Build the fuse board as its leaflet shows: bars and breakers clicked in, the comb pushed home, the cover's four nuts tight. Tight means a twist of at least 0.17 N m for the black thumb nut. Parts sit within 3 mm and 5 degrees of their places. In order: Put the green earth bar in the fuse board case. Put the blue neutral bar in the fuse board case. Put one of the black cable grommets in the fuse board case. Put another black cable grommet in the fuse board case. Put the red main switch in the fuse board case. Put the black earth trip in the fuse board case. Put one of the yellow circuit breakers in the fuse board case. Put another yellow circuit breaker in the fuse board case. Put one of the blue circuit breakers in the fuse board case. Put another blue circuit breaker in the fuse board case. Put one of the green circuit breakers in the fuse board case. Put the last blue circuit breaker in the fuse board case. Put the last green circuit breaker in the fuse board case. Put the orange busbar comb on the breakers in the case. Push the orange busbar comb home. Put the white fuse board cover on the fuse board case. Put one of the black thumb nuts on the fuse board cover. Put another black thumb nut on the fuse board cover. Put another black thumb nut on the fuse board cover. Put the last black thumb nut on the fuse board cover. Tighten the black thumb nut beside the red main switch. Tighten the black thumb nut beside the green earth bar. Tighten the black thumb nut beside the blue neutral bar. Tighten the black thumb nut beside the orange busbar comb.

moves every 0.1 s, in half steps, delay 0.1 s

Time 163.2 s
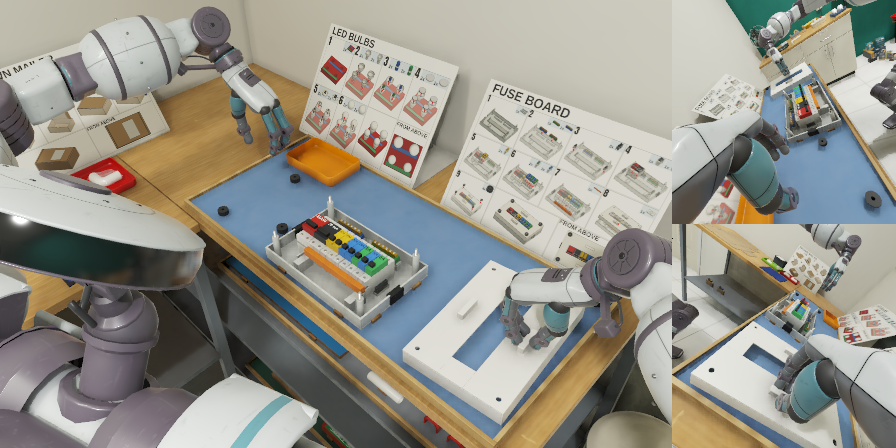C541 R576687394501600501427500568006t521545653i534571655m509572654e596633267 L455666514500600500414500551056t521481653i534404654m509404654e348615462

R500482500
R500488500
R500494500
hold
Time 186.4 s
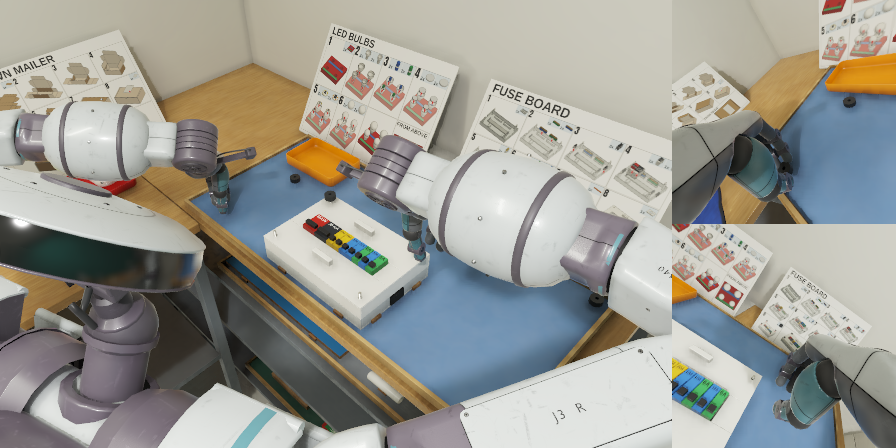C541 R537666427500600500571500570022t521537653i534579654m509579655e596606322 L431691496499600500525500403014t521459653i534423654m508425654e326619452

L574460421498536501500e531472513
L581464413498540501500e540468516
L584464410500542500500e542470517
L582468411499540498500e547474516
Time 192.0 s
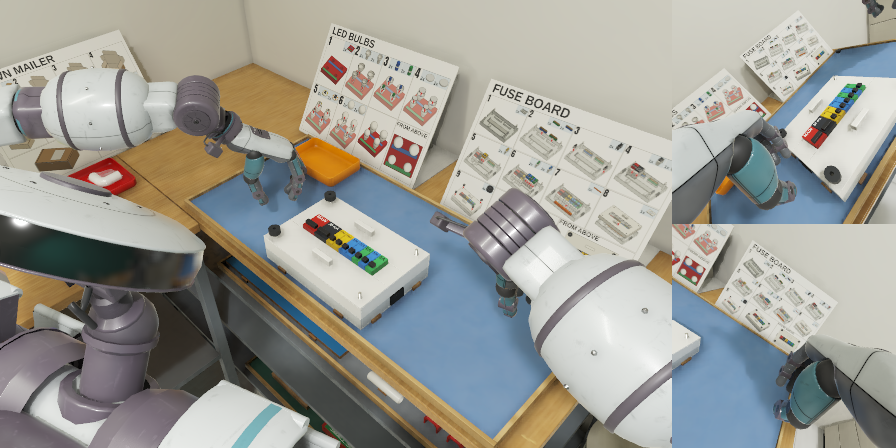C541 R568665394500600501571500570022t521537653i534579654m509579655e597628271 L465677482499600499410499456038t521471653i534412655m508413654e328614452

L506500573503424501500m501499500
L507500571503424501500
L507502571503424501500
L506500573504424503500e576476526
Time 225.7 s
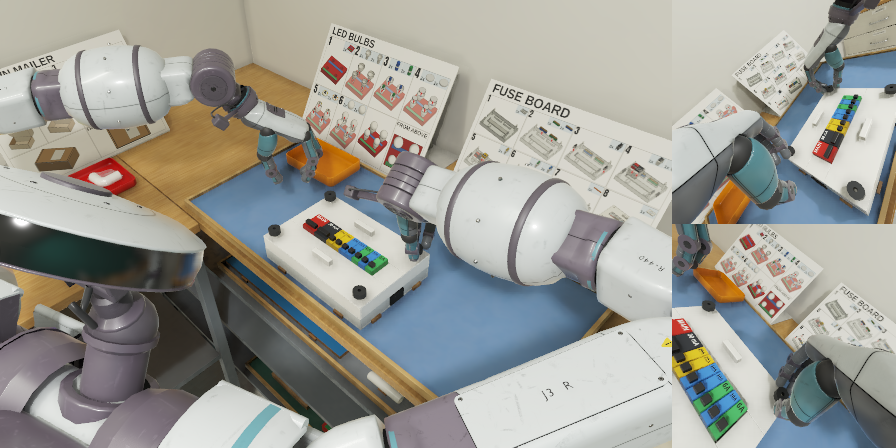C541 R535680444500600500541499591020t521537654i533578654m508575654e595608329 L472668484499600500405500468037t521471653i533414655m509413655e335610455

R500476500500464500500e508502467 L487512466502434499500
R500486500500448500500t500496500i500504500m501505500e511512461 L488510463502430499500
R502496499501434502500e511518461 L487510462501428502500
R502500499499430503500i500499500 L487510462501426502500
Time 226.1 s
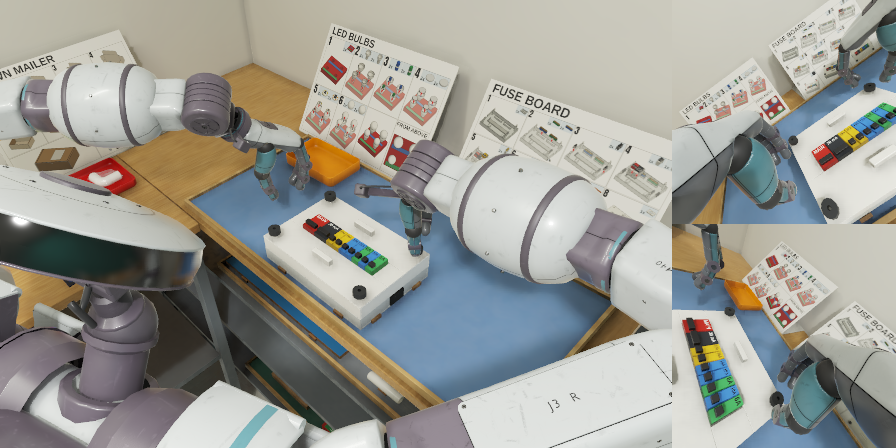C541 R534676444501600500510500600038t521528653i533588654m509587654e597609322 L469671476501600500433500426037t521471653i533414655m509413655e336609455

R503500501499430503500t500501500 L487512462501428502500
R501502502501432502500 L486514464501430502500
R501500502501434502500 L487512466500430504500e581472521
R502500499499432503500 L487514466500434504500e582472519
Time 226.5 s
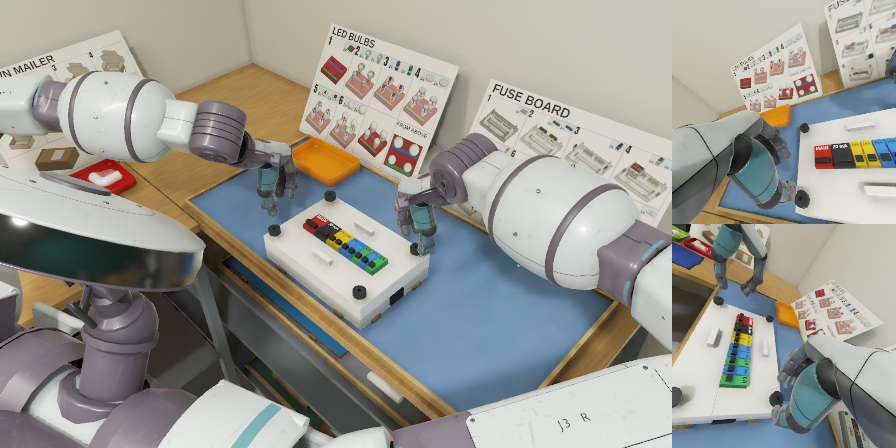C541 R535676444501600501460500592037t521529653i533587654m509587654e598615320 L466673468501600500480500402037t521471653i533414655m509413655e348605459

R503500501499430503500 L490518467500442504500e576480517
R501502502499428503500 L492520475500452504500e565492516
R499502503498426501500 L494520485500470504500e548496511
R498502501498424501500 L496516493498486505500
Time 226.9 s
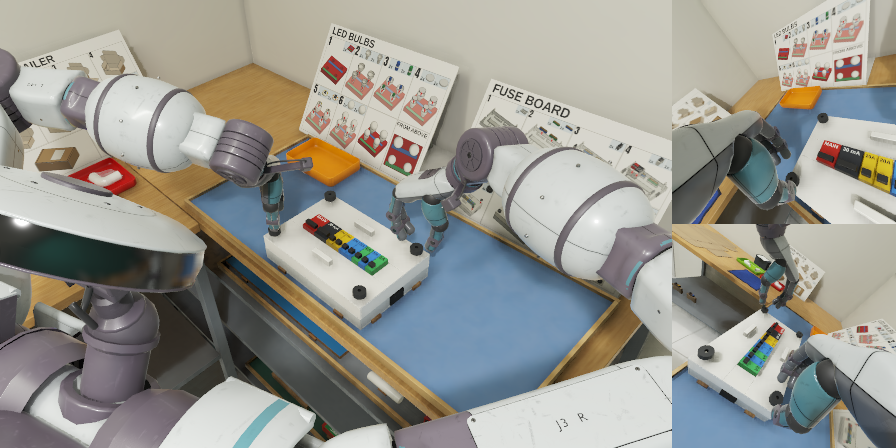C541 R535675444501600501424500565037t521529653i533587654m509587654e598619325 L464676463501600501516501401037t521471653i533414655m509413655e358602462

R498500501498422501500e486522568 L496508497497494504500
R498500501498422501500
R498500501498424501500e477512577 L500500500
R498500501497424499500
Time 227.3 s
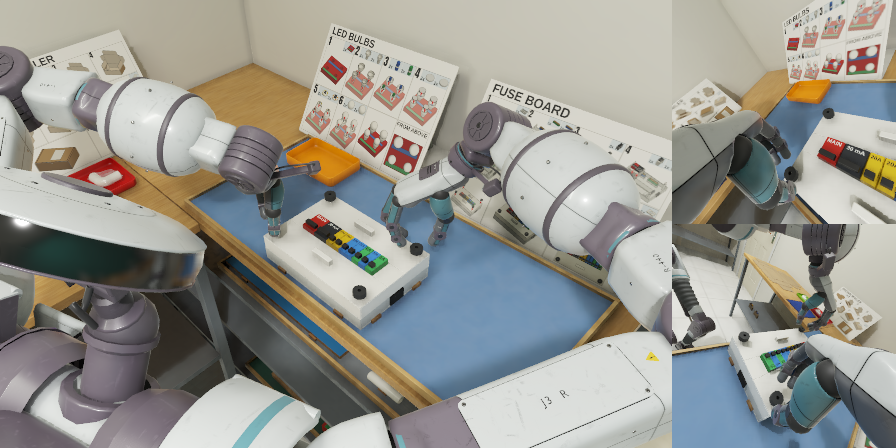C541 R535675445500600502400500507037t521529653i533587654m509587654e594625342 L464678462499600500523500403037t521471653i533414655m509413655e361603463

R500500500497424499500e469502579
R498500501499424498500
R498500501499422498500e465496572
R500504500498424496500
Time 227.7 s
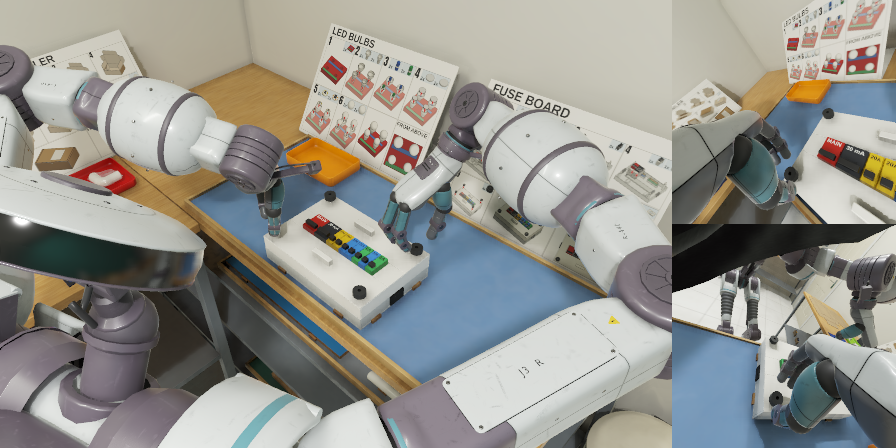C541 R535675445499600503409500460037t521529653i533587654m509587654e590626353 L464678462499600500523500403037t521471653i533414655m509413655e362602463

R501502502498430496500e466492560
R500502500496444497500
R500502500498460496500e479488533
R500504500499476498500e487482518
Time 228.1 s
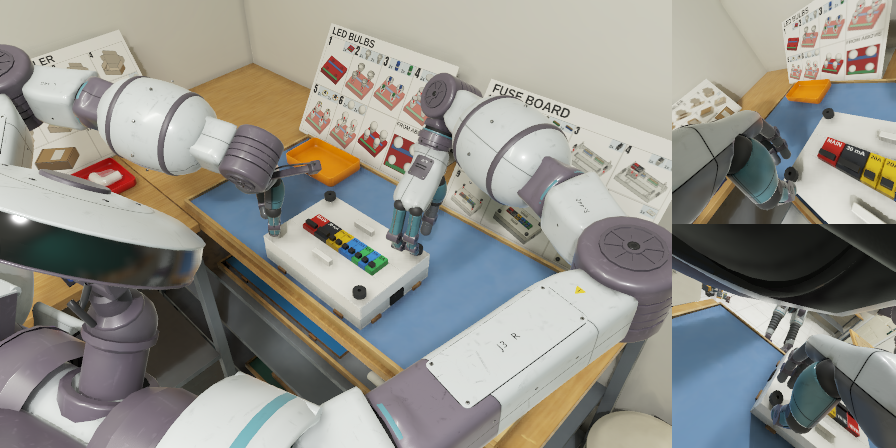C541 R534676445498600501442500419037t521529653i533587654m509587654e583625366 L464678462499600500523500403037t521471653i533414655m509413655e362602463

R500500500499490498500
hold
hold
hold
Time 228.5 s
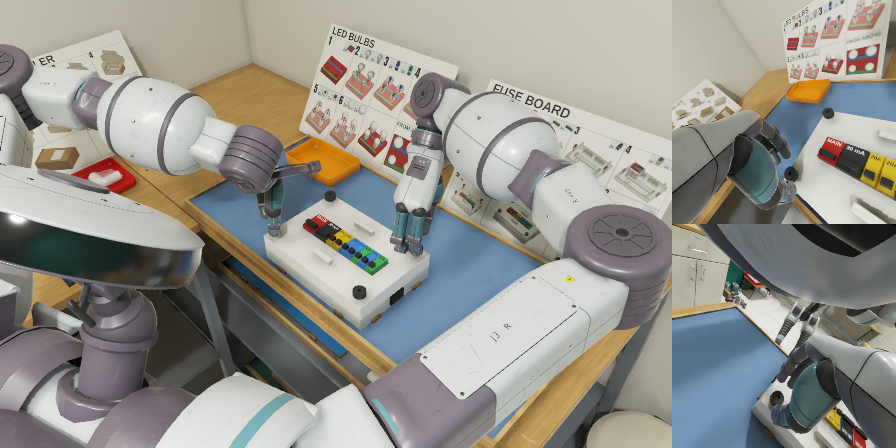C541 R535676445499600501448501415037t521529653i533587654m509587654e582623367 L464678462499600500523500403037t521471653i533414655m509413655e362602463

R500506500 L500506500
R500512500 L500512500
R500520500 L500522500
R500524500 L499526503
R500522500 L499524503
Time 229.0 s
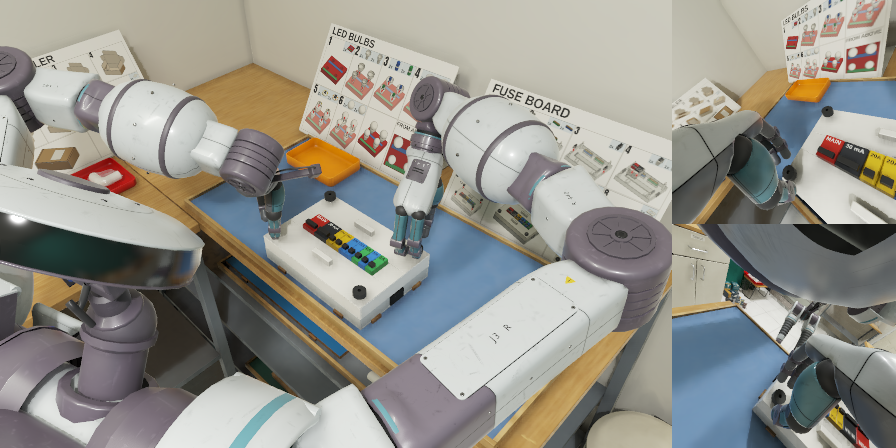C541 R535678445499600501448501415037t521529653i533587654m509587654e582624367 L464680462499600500523500403037t521471653i533414655m509413655e362604463

R500516500t500501500i500499500 L500516500t500498500i500502500m500502500
Rt500505500i500496500m500496500 Lt500495500i500505500m500505500
R499502498499498498500t500508500i500492500m500492500 Lt500491500i500508500m500509500
Rt500510500i500490500m500490500 Lt500490500i500510500m500510500
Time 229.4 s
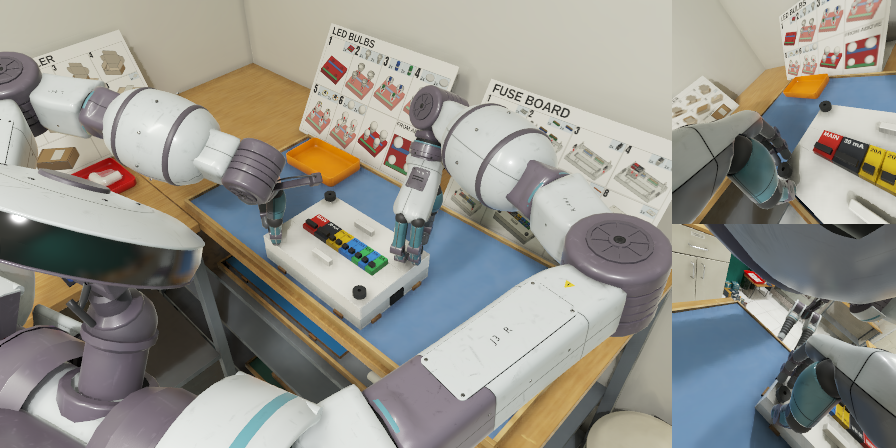C541 R535682445499600501448501415032t522532653i533584654m509585654e582626367 L464684462499600500523500403030t521467653i533417655m509417655e362606464

R500500500500500500500t500499500i500499500m500501500 Lt500496500i500505500m500505500
Rt500504499i500500499m499500500 Li500504500m500504500
Rt501510497i499498499m499498499 Lt501495498i500502499m500503498
Rt501518495i499492498m499491497 Lt501488496i499505498m500505497
